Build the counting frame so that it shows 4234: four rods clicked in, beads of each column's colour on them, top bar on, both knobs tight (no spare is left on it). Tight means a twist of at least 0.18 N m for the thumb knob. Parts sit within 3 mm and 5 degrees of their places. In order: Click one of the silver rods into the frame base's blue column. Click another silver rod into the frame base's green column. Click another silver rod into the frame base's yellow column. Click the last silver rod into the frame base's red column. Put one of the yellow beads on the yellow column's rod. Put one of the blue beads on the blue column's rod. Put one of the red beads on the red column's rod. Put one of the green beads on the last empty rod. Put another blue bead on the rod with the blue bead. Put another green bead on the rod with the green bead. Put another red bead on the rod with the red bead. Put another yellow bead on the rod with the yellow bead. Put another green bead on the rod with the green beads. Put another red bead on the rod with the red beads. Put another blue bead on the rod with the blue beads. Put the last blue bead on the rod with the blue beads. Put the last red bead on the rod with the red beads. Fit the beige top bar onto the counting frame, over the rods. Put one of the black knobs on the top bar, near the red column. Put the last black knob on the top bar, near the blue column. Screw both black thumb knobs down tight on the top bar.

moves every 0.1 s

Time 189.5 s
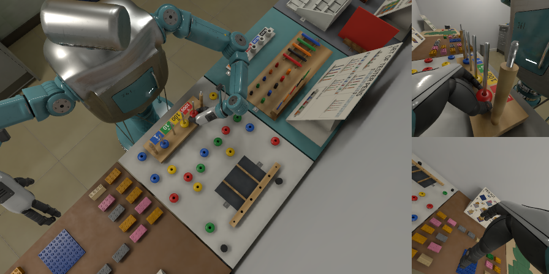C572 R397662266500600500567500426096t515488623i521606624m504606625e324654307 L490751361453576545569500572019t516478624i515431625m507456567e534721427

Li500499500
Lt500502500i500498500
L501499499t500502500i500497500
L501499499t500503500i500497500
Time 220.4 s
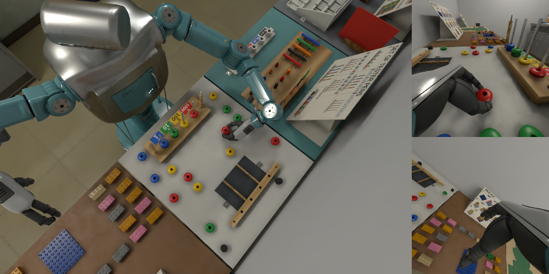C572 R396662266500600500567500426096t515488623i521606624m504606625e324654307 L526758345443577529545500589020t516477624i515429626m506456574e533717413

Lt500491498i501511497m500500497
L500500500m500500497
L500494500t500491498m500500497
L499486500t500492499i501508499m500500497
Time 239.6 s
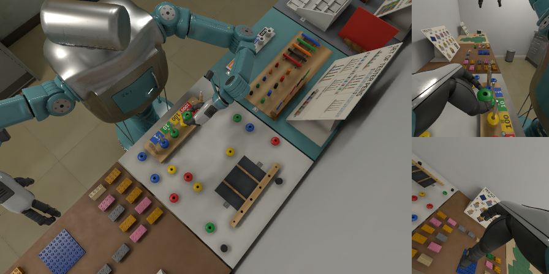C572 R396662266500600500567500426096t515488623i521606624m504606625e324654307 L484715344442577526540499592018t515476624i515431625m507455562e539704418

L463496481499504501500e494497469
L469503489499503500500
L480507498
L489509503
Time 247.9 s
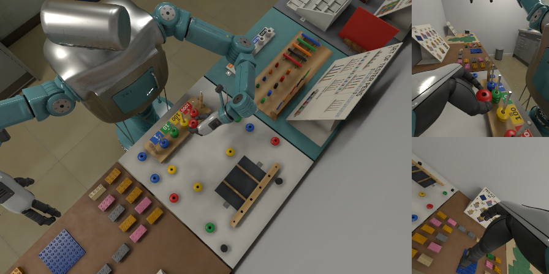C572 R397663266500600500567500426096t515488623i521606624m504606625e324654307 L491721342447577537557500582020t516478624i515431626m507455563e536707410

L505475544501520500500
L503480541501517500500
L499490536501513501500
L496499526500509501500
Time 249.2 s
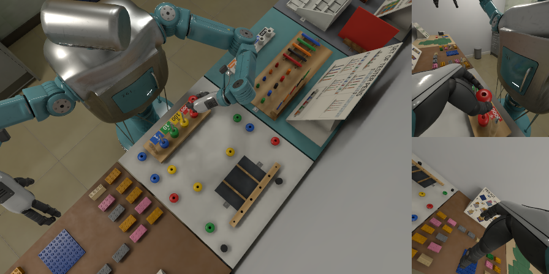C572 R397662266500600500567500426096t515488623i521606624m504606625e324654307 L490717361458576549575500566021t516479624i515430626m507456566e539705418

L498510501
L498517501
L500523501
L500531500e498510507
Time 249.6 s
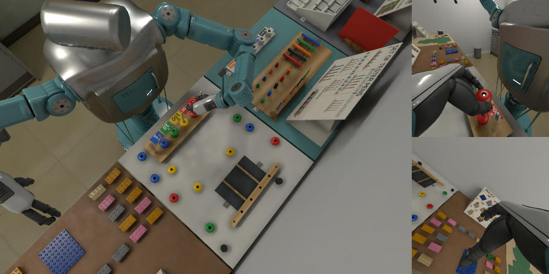C572 R396662266500600500567500426096t515488623i521606624m504606625e324654307 L490723362458576549575500566021t516479624i515430626m507456566e538709420

L500537500
L500538500
L500534500
L500526500
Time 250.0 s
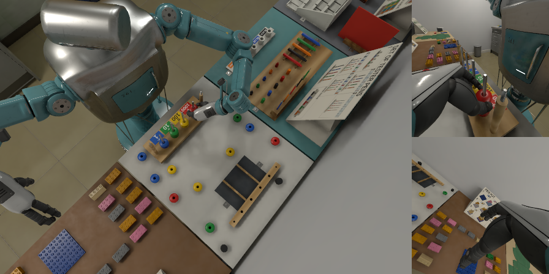C572 R397662266500600500567500426096t515488623i521606624m504606625e324654307 L490737362458576549575500566021t516479624i515430626m507456566e536714422

L500517500
L500508500
hold
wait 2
Lt500497500i500502500
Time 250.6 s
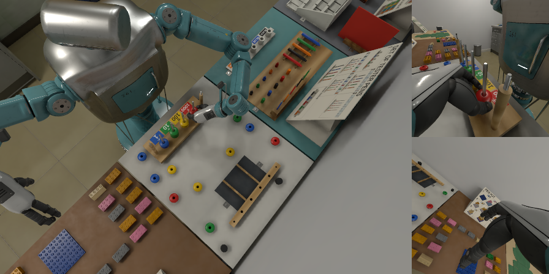C572 R397662266500600500567500426096t515488623i521606624m504606625e324654307 L490743362458576549575500566021t516479624i515430626m507456566e536716422

L501499499t499500500i500501500
Lt500501500i500499500
Lt500502500i500498500
Lt500502500i500497500
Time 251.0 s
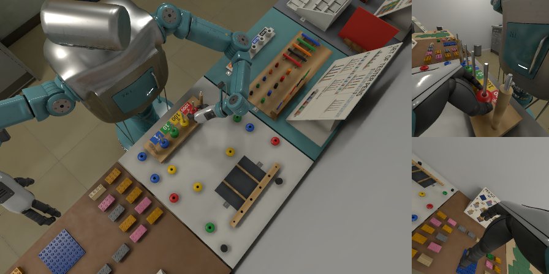C572 R397662266500600500567500426096t515488623i521606624m504606625e324654307 L490743362458576549575500566023t515480624i515429626m507456566e536716422

L501499499t500504500i500495500m500500501
L504496496t500503500i500495500m500501504
L508492491m500500506
L513485485m500500506
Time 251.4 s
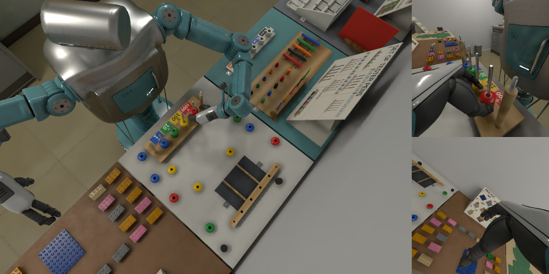C572 R397662266500600500567500426096t515488623i521606624m504606625e324654307 L492740359458576549575500566029t515483624i515423626m507456571e536715420

L519481479500499500500m500500504
L528481478500495500500
L534485481500490500500m500500501
L535493490500485500500
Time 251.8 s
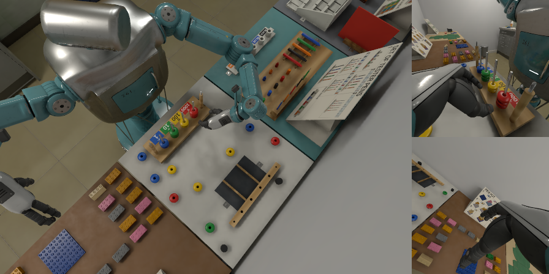C572 R396663266500600500567500426096t515488623i521606624m504606625e324654307 L503734351454576546570500571029t515483624i515423626m507456573e536711414

L532500498500482500500e506494520
L530504503500481499500
L528504504500481499500
L527505504499481500500
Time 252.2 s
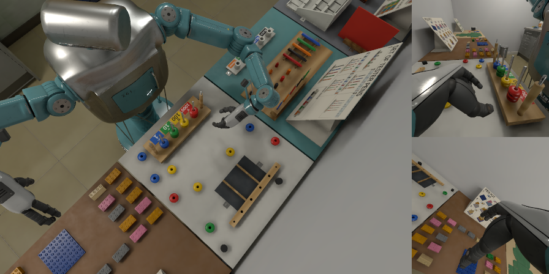C572 R397662266500600500567500426096t515488623i521606624m504606625e324654307 L515734350444576532549500587029t515483624i515423626m507456574e538709423

L527505504499481500500
L527504504500481500500
L527504503500480500500
L527504503500480500500
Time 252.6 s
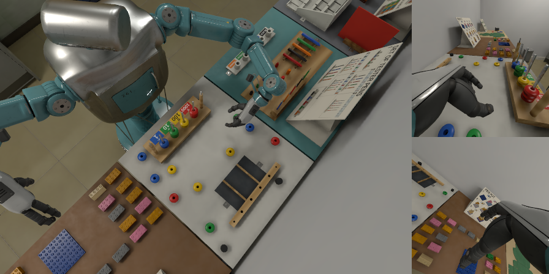C572 R397662266500600500567500426096t515488623i521606624m504606625e324654307 L527736351437576514522500598029t515483624i515423626m507456574e538709433

L526504504500481499500
L525504504500481499500
L526504504500481500500
L526504504500481500500
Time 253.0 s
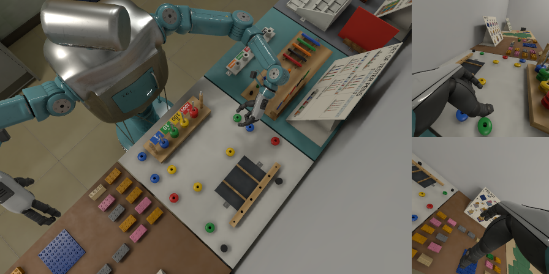C572 R396662266500600500567500426096t515488623i521606624m504606625e324654307 L538738352435576496494500600029t515483624i515423626m507456574e538709442

L526504503500481500500e498493519
L526504503500480500500
L527504504500480500500
L527504504500481499500
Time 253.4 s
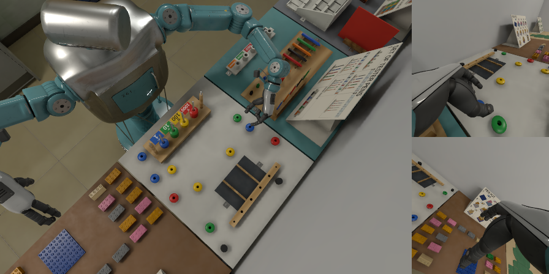C572 R396662266500600500567500426096t515488623i521606624m504606625e324654307 L549740353439576478466500594029t515483624i515423626m507456574e537706449

L525505503500482499500
L519513501500485500500
L512521500500489500500
L505522499
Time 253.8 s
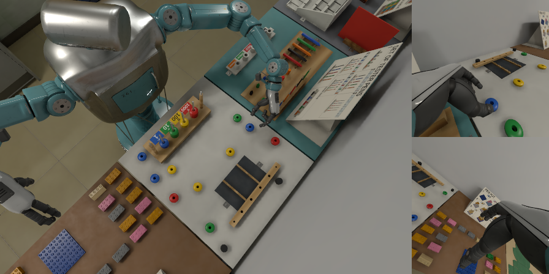C572 R397662266500600500567500426096t515488623i521606624m504606625e324654307 L558746353446576465445500584029t515483624i515423626m507456574e536706453

L500517499
L498509499
hold
L500500500
hold
L500501499
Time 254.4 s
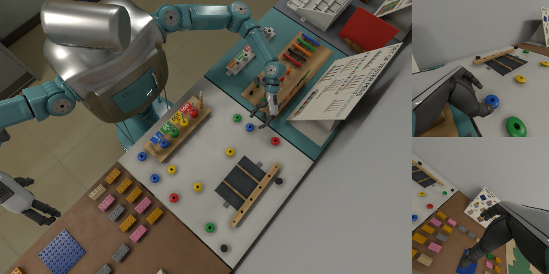C572 R397662266500600500567500426096t515488623i521606624m504606625e324654307 L558749353446576465445500584029t515483624i515423626m507456574e535708453

L497505498500499500500
L494510496
L491515494
L490518493
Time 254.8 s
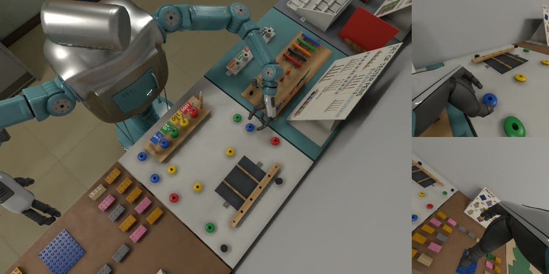C572 R396662266500600500567500426096t515488623i521606624m504606625e324654307 L556752351446576464444500583029t515483624i515423626m507456574e535710452

L492516494
L494511496
L496507498
hold
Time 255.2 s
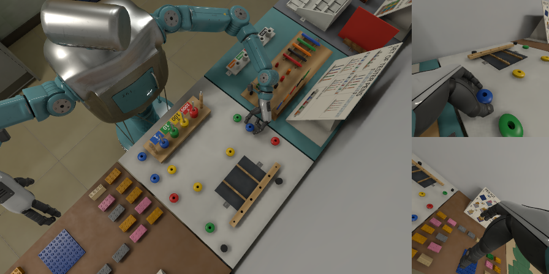C572 R397662266500600500567500426096t515488623i521606624m504606625e324654307 L553758349446576464444500583029t515483624i515423626m507456574e535712451

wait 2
Li500500499
Lt500497500i500504499
Lt500495500i500506500
Li500504500
Lt499495500i500504500
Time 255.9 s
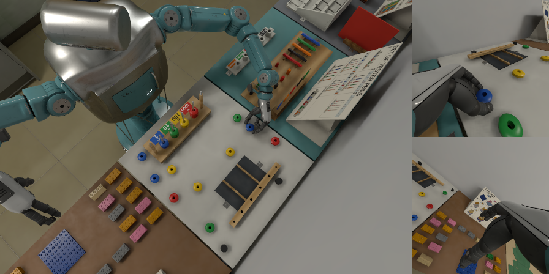C572 R396662266500600500567500426096t515488623i521606624m504606625e324654307 L553758349446576464444500583023t516480624i515427625m507456574e535712451

Lt499496500i500505500
Lt499496500
Lt499498500i500502500
Lt500496499i501503499
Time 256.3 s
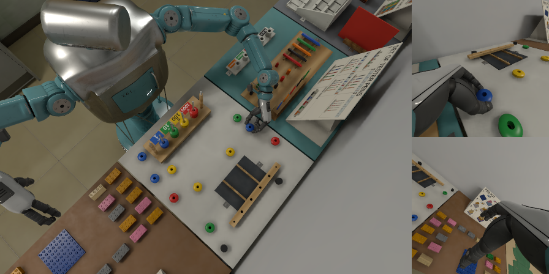C572 R396662266500600500567500426096t515488623i521606624m504606625e324654307 L553758349446576464444500583020t516478625i515430626m507456574e535712451

Lt500492498i501507498m500500498
Lm500500497
L500499500t500496499i500503499m500500497
L500493500m500500497
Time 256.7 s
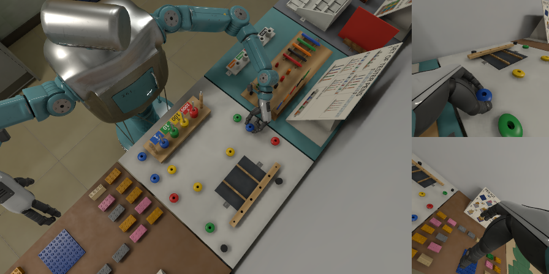C572 R397662266500600500567500426096t515488623i521606624m504606625e324654307 L552758349446576464444500583019t516477624i515430625m507456571e535712451

L500485500500501499500m500500497
L495476499500502499500m500500497
L488470497500505500500
L475470492500510500500e504489496
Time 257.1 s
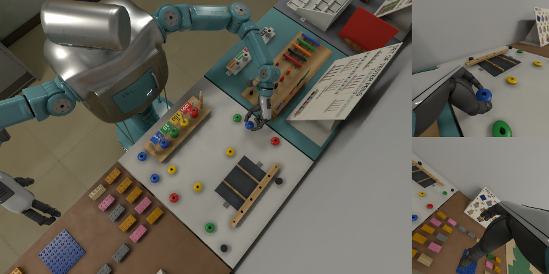C572 R397662266500600500567500426096t515488623i521606624m504606625e324654307 L549748348445577467449500586019t516477624i515430625m507456568e535709452

L462474488500514500500i500505500
L454478486500517500500m500500499
L452480485500518500500t500495499i501506499
L452481485500518501500t500493499i501507499m500500498
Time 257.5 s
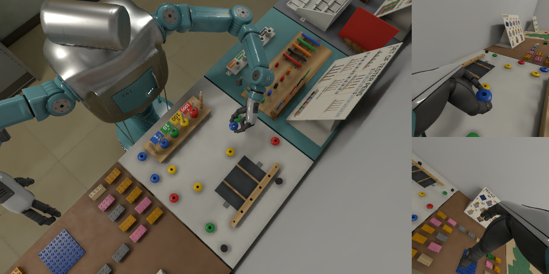C572 R397662266500600500567500426096t515488623i521606624m504606625e324654307 L529738343439577481471500596019t516477624i515431625m507456567e537707447

L451481485500518501500t500492499i501507498m500499497
L451481485500519500500t501491498i501508498
L451481485500519500500t501490498i501509498e504498467
L451481485500519501500m500500499
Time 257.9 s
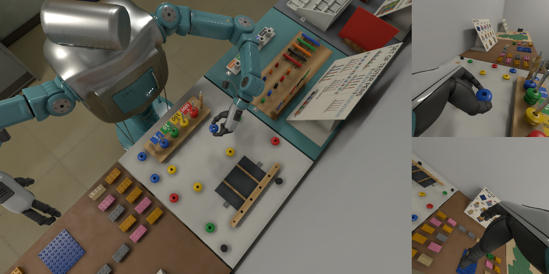C572 R397663266500600500567500426096t515488623i521606624m504606625e324654307 L508730337436577499498500600019t516476624i515431625m507455564e539708435

L451480485500519501500t500492498i501508498
L451481485500518500500t500493499i501507499m500500499
L451481485500518500500t500494499i501506499
L451481485500518500500t500495499i500505499
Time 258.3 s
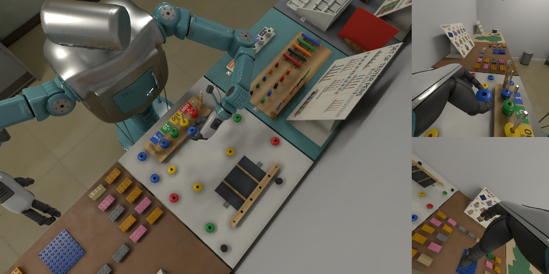C572 R397662266500600500567500426096t515488623i521606624m504606625e324654307 L488722332438577516525500597019t516477624i515431625m507455563e538707417

L451481485500518500500t500497499i500504499m500500501e489491453
L451482485500517501500m500501503e486489453
L453483487500516501500i501503499
L459491491500514500500
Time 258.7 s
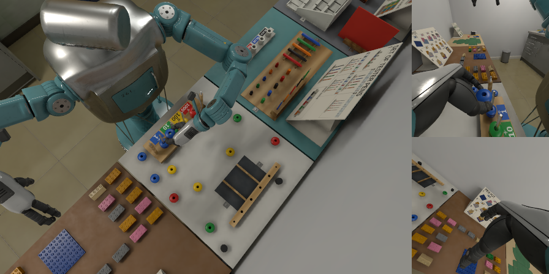C572 R396662266500600500567500426096t515488623i521606624m504606625e324654307 L470715327443577530546500589019t515477624i515431625m507456565e532703398

L467498496500510500500
L478505502500505500500
L488508505
L495506503
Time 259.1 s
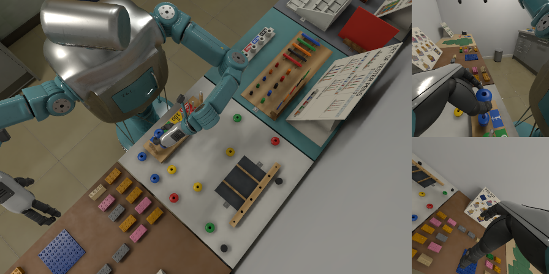C572 R397662266500600500567500426096t515488623i521606624m504606625e324654307 L459717327447577535555499584019t515477624i515430625m507456566e529704391

hold
L500501500
hold
hold
hold
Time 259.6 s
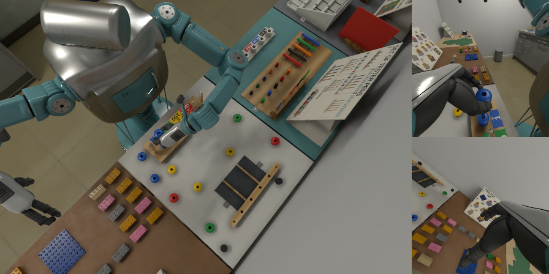C572 R397662266500600500567500426096t515488623i521606624m504606625e324654307 L459717327446577535554500584019t515477624i515430625m507456566e529704392

L500505500
L500511500
L500518500
L500524500
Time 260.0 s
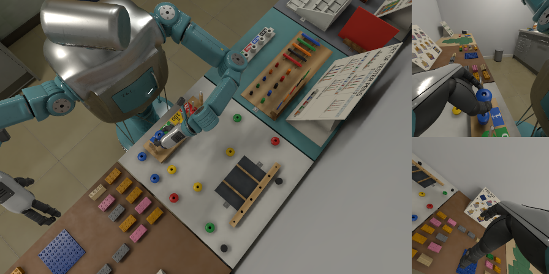C572 R397662266500600500567500426096t515488623i521606624m504606625e324654307 L459721327446577535554500584019t515477624i515430625m507456566e528707392

L500532500
L500537500
L500536500
L500531500e498513505
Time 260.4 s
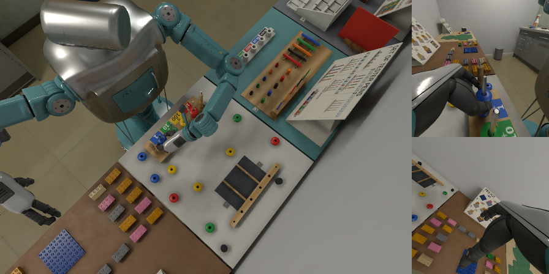C572 R397662266500600500567500426096t515488623i521606624m504606625e324654307 L459737327446577535554500584019t515477624i515430625m507456566e527715395

L501523500e499508504
L500515500
L500507500
Lt501496500m500500501
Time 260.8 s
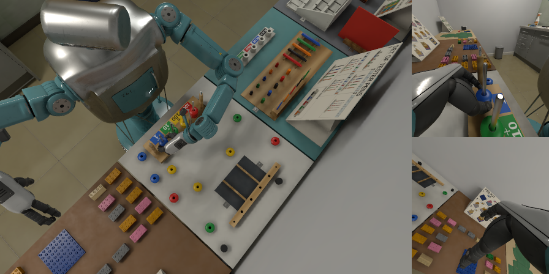C572 R396662266500600500567500426096t515488623i521606624m504606625e324654307 L459743327446577535554500584019t516477624i515430625m507456566e526718396

L500500500
hold
hold
Ri499500500m500493500
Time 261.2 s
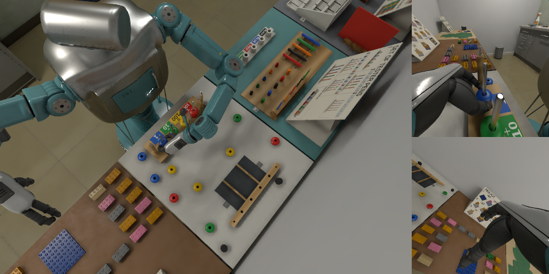C572 R397662266500600500567500426096t515488623i521606624m504606625e324654307 L459743327446577535554500584019t516477624i515430625m507456567e526718396

Ri497500500m500467494
Ri495500500m501444473
Ri495500500m502449457
Rm502472460
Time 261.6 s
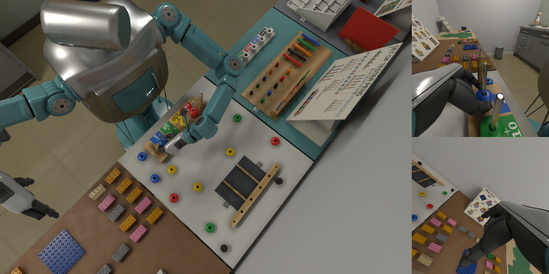C572 R397662266500600500567500426073t515488623i516605624m505547592e324654307 L459743327446577535554500584019t516477624i515430625m507456567e526718396

Rm501491477
hold
Rm500499495
hold
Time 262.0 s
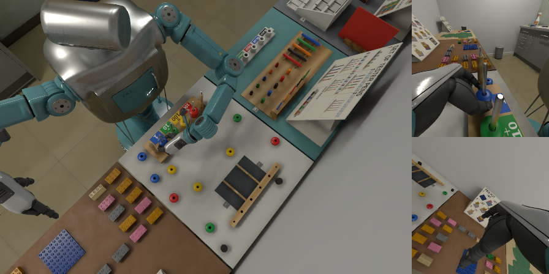C572 R397662266500600500567500426072t515488623i515605624m506543577e324654307 L459743327446577535554500584019t516477624i515430625m507456567e526718396

hold
Rm500500499
hold
R501503502501499500500t500505502i500489502 Lt500498500i500502500
R504509504502498499500t500511502i500483502 Lt501500500i500501500
R507517508504497498500t500511501i500484501 L501499499t500501500i500499500
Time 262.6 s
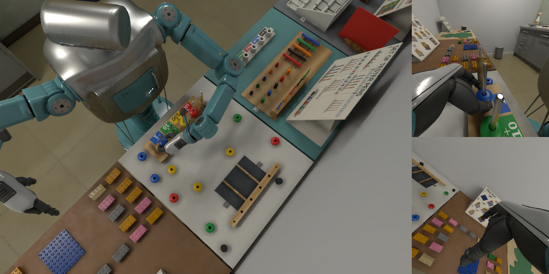C572 R397664267500600501569501427062t515493624i515595626m506543575e324655306 L459743327446577535554500584020t516478624i515430625m507456567e526718396

R511525512505495497500t500512500i500489500 Lt500502500i500498500
R514533516507493496500t500510500i500489500 Lt500502500i500497500
R517539520509491495500t500511500i500490500 Lt500503500i500497500
R519543522510490494500t500511500i500496500 L503498499t499504500i500497500m500500503
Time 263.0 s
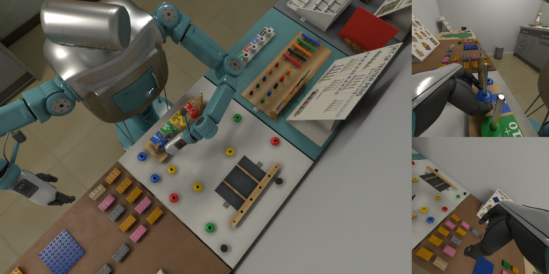C572 R403677274505599511575503434041t515506625i515580626m506543575e323667301 L459743327446577535554500584023t516480624i515427625m507456567e526717396

R520545522511490494500t500510500i500497500 L506495496i500497500m500501505
R520546522511490494500t500502500i500494500m500500499 L512490492m500500506
R520545523511490494500t501513498i502480496m500500497 L519485487i500498500
R520545523511490494500t500501500i500499500m501500500 L527480487
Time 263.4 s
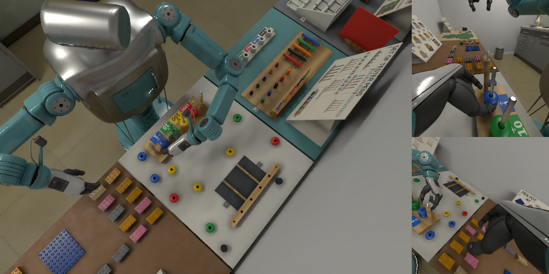C572 R412696284511595528585505447027t515516625i516571625m506543573e327691292 L464739324446577535554500584028t516483624i515424625m507456573e526715394

R520546522511490494500t499501500i499505500m500500501e515555498 L535477490500498500500m499500501
R520546522510490494500t499497500e511548505 L540477499500495499500
R520545523510490494500e510544509 L543479512500492499500m500500501
R521545523510490494500e511542511 L544481522500491499500
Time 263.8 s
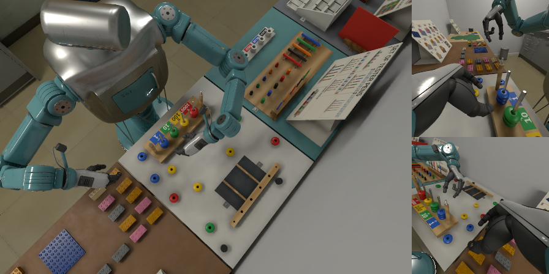C572 R421716294514589544592505461028t515517624i515576625m506543574e333713293 L480729323445577531548499587028t515483624i515423625m506456574e531709398

R521546523510490494500 L544482526499490499500
R520546522510490495500 L543482526499490499500
R519545522510491495500 L543483526500490499500e513487538
R516542519508493495500 L543483527501490499500
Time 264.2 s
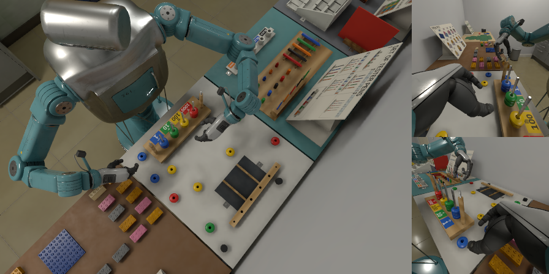C572 R429735304513580559597502475028t515517624i515576625m506543574e338729299 L499722334442578522535500594028t515483624i515423625m506456574e538705414

R511538514505495497500 L543483527500490499500
R506530509 L542483527500490499500
R503521505 L543483526500490499500
R500513503500500500500 L543483526500490498500
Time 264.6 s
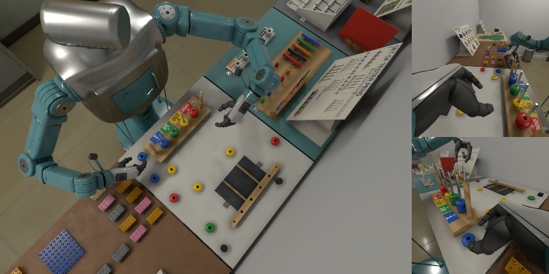C572 R433748309513577563598501480028t515517624i515576625m506543574e339736305 L517714345441579512520500598028t515483624i515423625m506456574e540701429

L542483527500490498500
R500501500 L543482527500490499500e501486525
L543482526500490499500
L542483526500489499500
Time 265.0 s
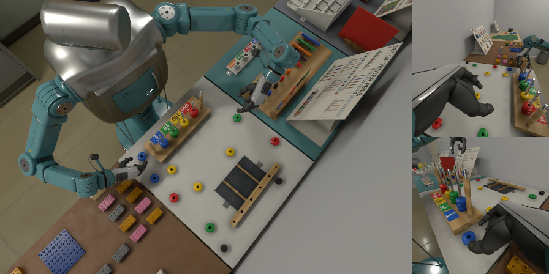C572 R433749309513577563598500480028t515517624i515576625m506543574e339737306 L536707356441581503505500600028t515483624i515423625m506456574e541695439

L540484526500490499500
L537485523500491499500
L532487519500493499500
L524491515500494499500
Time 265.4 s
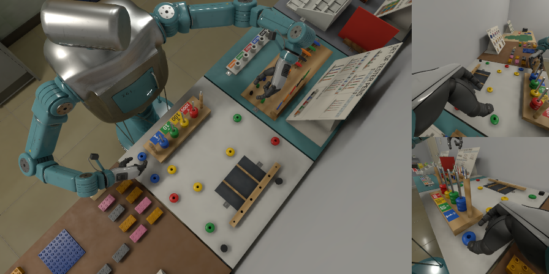C572 R433749309513577563598500480028t515517624i515576625m506543574e339737306 L551701366442581495491500600028t515483624i515423625m506456574e540692444

L516493511500496499500
L509496506501498499500
hold
L501500500
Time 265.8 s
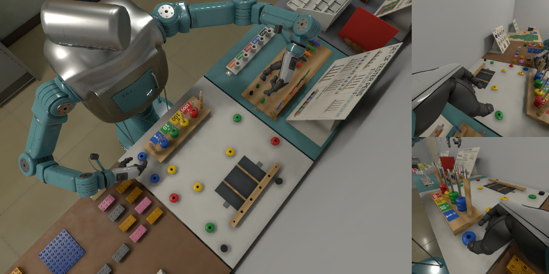C572 R433749309513577563598500480028t515517624i515576625m506543574e339737306 L556699369443582493488500599028t515483624i515423625m506456574e540691444

hold
hold
R501505503
R502511507
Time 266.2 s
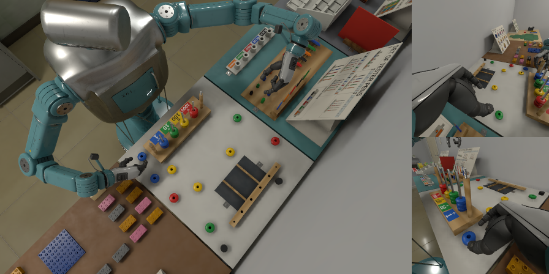C572 R433750310513577563598500480028t515517624i515576625m506543574e339737306 L556699369443582493488500599028t515483624i515423625m506456574e540691444

R502516510
R502518511499500499500
R502516510
R502511507
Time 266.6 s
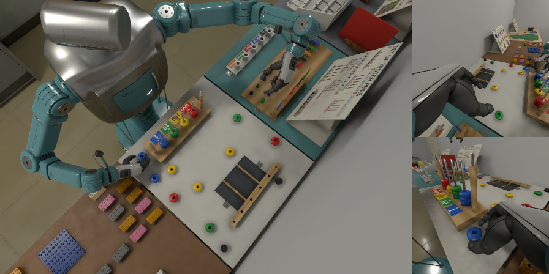C572 R434756314513577563598500480028t515517624i515576625m506543574e338740310 L556699369443582493488500599028t515483624i515423625m506456574e540691444

R501506503
hold
hold
hold
Rt500505500i500495500
